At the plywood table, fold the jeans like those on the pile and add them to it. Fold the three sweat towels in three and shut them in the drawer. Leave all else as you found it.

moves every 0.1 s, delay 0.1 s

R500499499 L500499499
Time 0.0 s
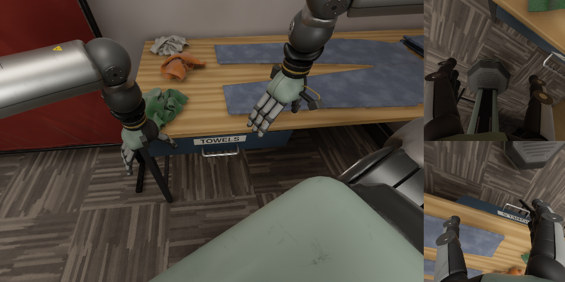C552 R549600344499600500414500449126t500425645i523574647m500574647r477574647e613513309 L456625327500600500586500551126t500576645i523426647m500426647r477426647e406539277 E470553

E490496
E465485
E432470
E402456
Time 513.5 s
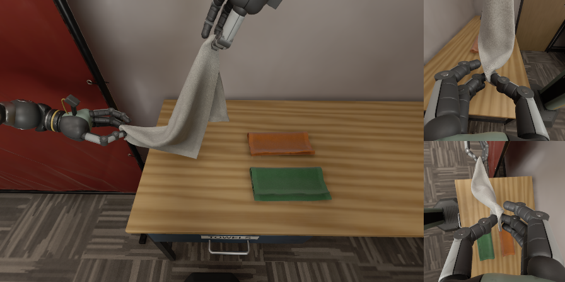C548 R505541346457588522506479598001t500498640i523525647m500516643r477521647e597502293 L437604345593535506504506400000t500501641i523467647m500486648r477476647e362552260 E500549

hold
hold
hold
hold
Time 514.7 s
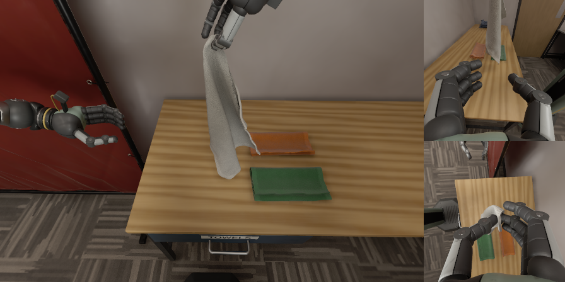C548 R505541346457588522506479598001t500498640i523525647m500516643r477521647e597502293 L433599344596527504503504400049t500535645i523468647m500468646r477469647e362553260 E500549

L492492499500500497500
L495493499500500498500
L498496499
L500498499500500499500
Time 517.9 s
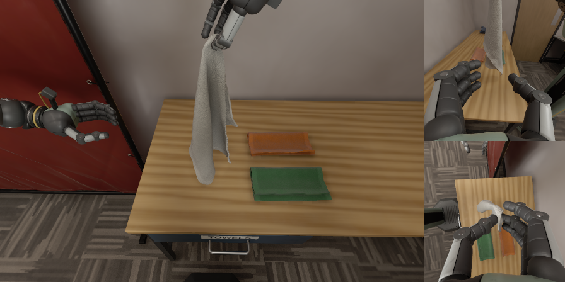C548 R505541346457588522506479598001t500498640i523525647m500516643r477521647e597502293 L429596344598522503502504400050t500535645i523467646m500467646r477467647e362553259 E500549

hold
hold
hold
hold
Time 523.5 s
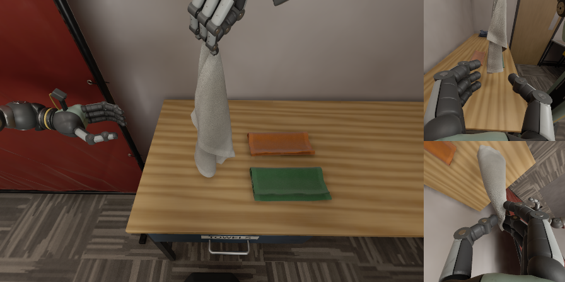C548 R505537346470593521436496423000t500498640i523525647m500516643r477521647e583482276 L435597344598518502501503400050t500535645i523467646m500467646r477467647e362555260 E500549

R501499499506484496500
R501499499505484495500 L502499499
R501499498505483495500 L502499499500500499500
R501499498505484496500 L502499499
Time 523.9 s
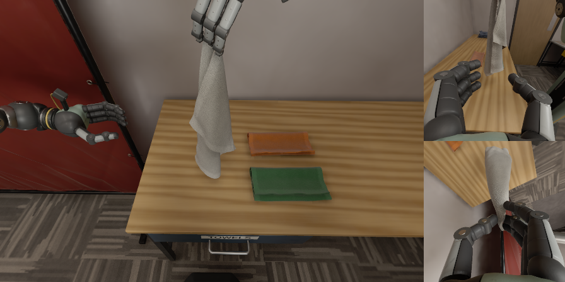C548 R505537346472594521457507410000t500498640i523525647m500516643r477521647e582480274 L435596345599517501501502400050t500535645i523467646m500467646r477467647e362556261 E500549

R502499499505486497500 L503499498
R502499499504488497500
R502499498503491497500 L502499499
R501499498502493498500e498502504 L501499499500500499500
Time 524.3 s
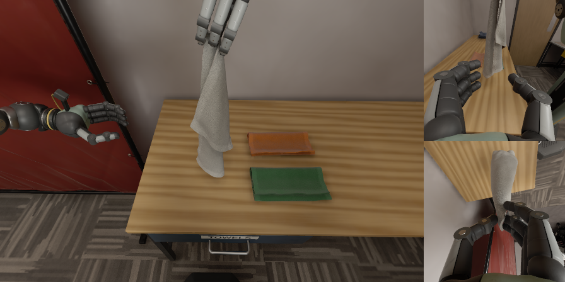C548 R505537346473594521477515404000t500498640i523525647m500516643r477521647e581479273 L436597344599516501501502400050t500535645i523467646m500467646r477467647e362556261 E500549

L501499499
hold
R501499499
hold
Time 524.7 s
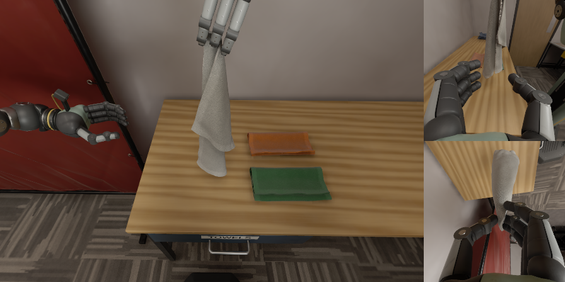C548 R505537346473594521482517403000t500498640i523525647m500516643r477521647e581480273 L436597345599515501501502400050t500535645i523467646m500467646r477467647e362556261 E500549

hold
hold
hold
hold
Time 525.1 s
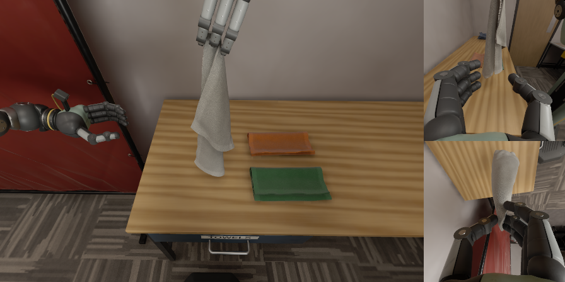C548 R505537346473594521482517403000t500498640i523525647m500516643r477521647e581480273 L436596345599515501501502400050t500535645i523467646m500467646r477467647e362556261 E500549

hold
hold
hold
hold
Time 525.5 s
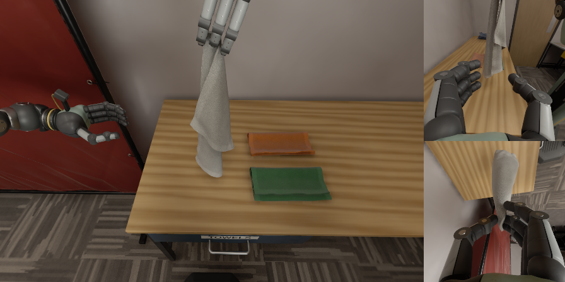C548 R505537346473594521482517403000t500498640i523525647m500516643r477521647e581480273 L436596345599515501501502400050t500535645i523467646m500467646r477467647e362556261 E500549

hold
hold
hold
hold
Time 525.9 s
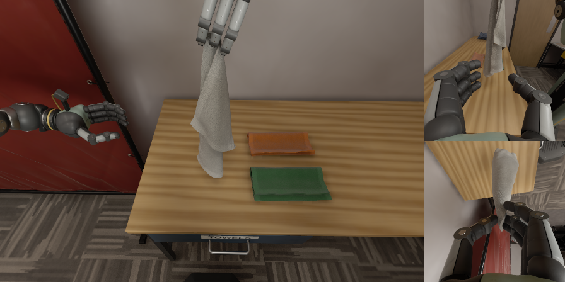C548 R505537346473594521482517403000t500498640i523525647m500516643r477521647e581480273 L436596345599515501501502400050t500535645i523467646m500467646r477467647e362556261 E500549

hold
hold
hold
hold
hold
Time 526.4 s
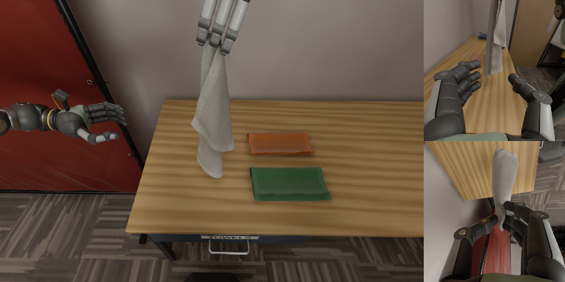C548 R505537346473594521482517403000t500498640i523525647m500516643r477521647e581480273 L436596345599515501501502400050t500535645i523467646m500467646r477467647e362556261 E500549

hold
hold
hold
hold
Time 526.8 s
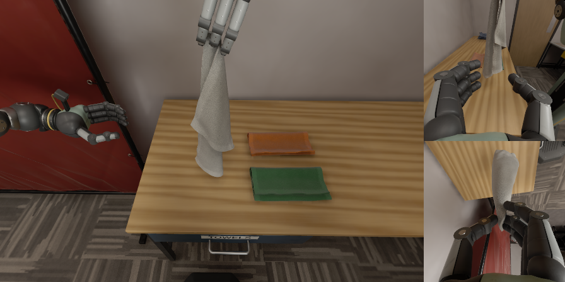C548 R505537346473594521482517403000t500498640i523525647m500516643r477521647e581480273 L436596345599515501501502400050t500535645i523467646m500467646r477467647e362556261 E500549

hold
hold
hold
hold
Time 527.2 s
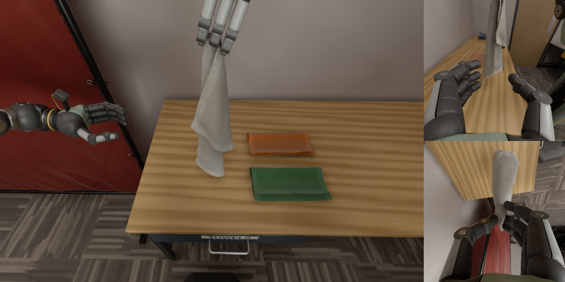C548 R505537346473594521482517403000t500498640i523525647m500516643r477521647e581480273 L436596345599515501501502400050t500535645i523467646m500467646r477467647e362556261 E500549

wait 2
L509498498t500498500i500502500m500502500r500502500
L518496498499500499500t500495500i500505500m500505500r500505500
L528495497499500498500
L535495497500500497500t500495500i500505500m500505500r500505500e502502510
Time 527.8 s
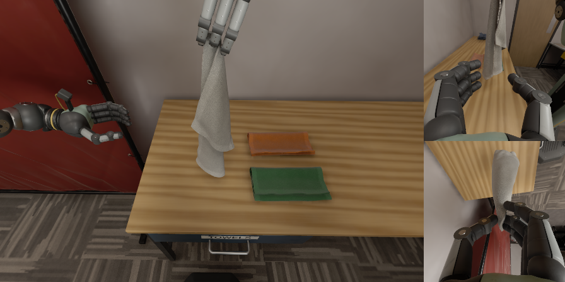C548 R505537346473594521482517403000t500498640i523525647m500516643r477521647e581480273 L440596344599514501501501400047t500534645i523469647m500469646r477469647e363557261 E500549

L537494497500500497500t500498500i500501500m500501500r500501500
L538493497499500497500t500491498i500504499m500504499r500505499
L538494497499501497500t500498500i500501500m500501500r500501500
L537494497500501497500t500493498i500504499m500504499r500504499
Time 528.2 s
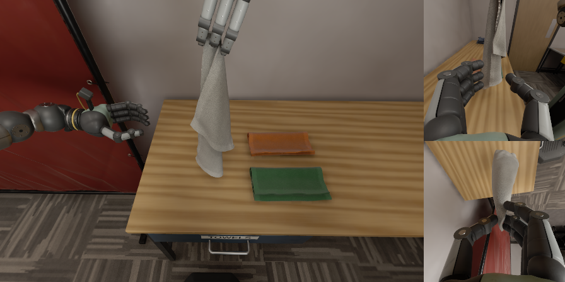C548 R505537346473594521482517403000t500498640i523525647m500516643r477521647e580480273 L455594344599510500500500400039t500529645i523473646m500473646r477473647e364558265 E500549

L533495497500500498500t500502501i500500501m500500501r500499501
L527496497500500498500t500502501
L521496497500500498500r500498500
L515497498i500499500
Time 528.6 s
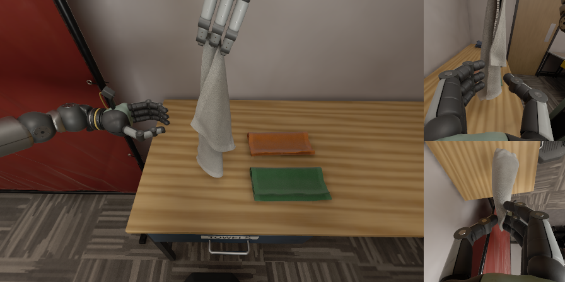C548 R505537346473594521482517403000t500498640i523525647m500516643r477521647e580480273 L469592343600506499499500400035t500527644i523474647m500474647r477474647e366560270 E500549

L508498499
hold
hold
hold
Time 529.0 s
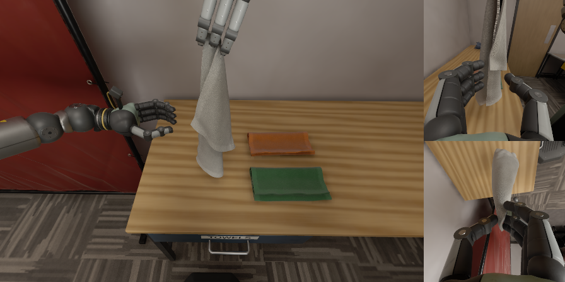C548 R505537346473594521482517403000t500498640i523525647m500516643r477521647e580480273 L473591343600506499499500400036t500528645i523473647m500474647r477473646e367561272 E500549

hold
hold
hold
hold
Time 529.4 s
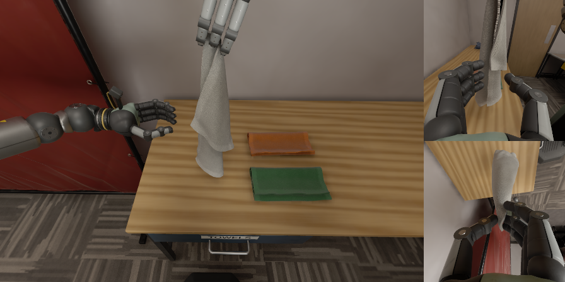C548 R505537346473594521482517403000t500498640i523525647m500516643r477521647e580480273 L473591343600506499499500400037t500528645i523473647m500474647r477473646e367561272 E500549

hold
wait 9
L505499498500499500500
L509499498500497500500
L513500498500495500500e501499502
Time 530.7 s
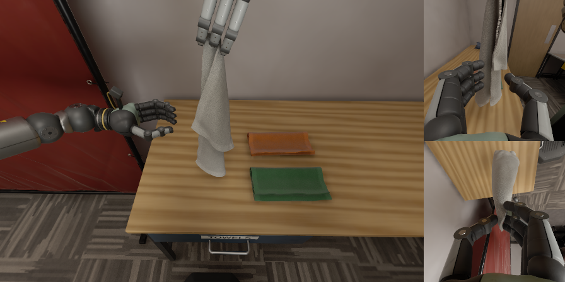C548 R505537346473594521482517403000t500498640i523525647m500516643r477521647e580479273 L474591343600506500500500400037t500528645i523473647m500474647r477473646e367561272 E500549

L517501498500494499500
L518501497500494499500
L518501497500494500500
L518500497500495500500
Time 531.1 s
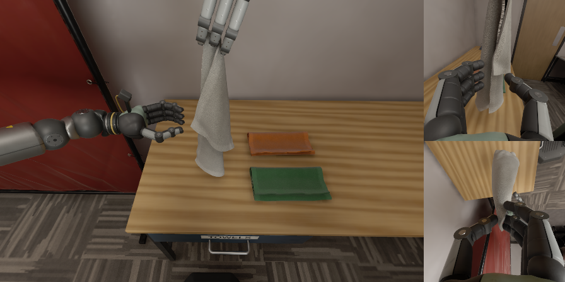C548 R505537346473594521482517403000t500498640i523525647m500516643r477521647e580479273 L480592343600505508508499400037t500528645i523473647m500474647r477473646e367561272 E500549

L518500497500496500500
L515500497
L513500496
L510500497500499500500
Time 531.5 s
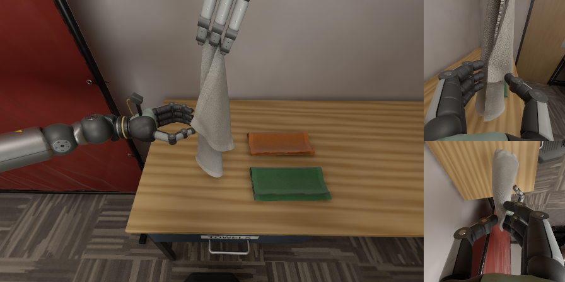C548 R505537346473594521482517403000t500498640i523525647m500516643r477521647e580479273 L487592342599505514514499401037t500528645i523473647m500474647r477473646e368562274 E500549

L508499497
hold
hold
L501500499
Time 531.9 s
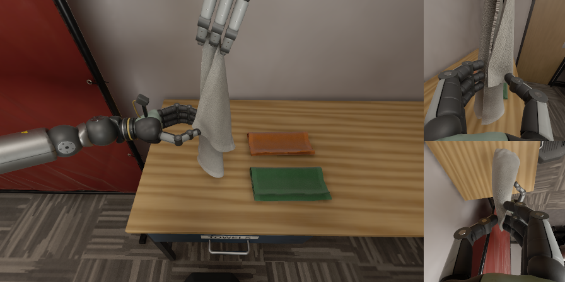C548 R504537346473594521482517403000t500498640i523525647m500516643r477521647e580479273 L490592341599504514514499401037t500528645i523473647m500474647r477473646e369563275 E500549

hold
hold
hold
hold
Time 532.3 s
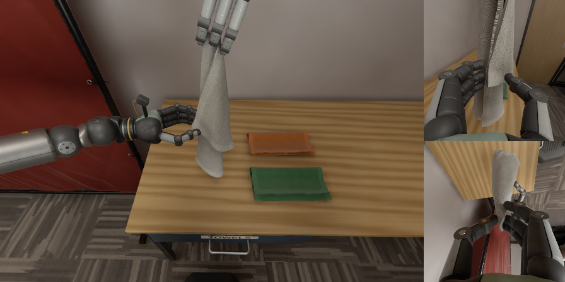C548 R504537346473594521482517403000t500498640i523525647m500516643r477521647e580479273 L490592341599504514514499401037t500528645i523473647m500474647r477473646e369563275 E500549

hold
hold
hold
hold
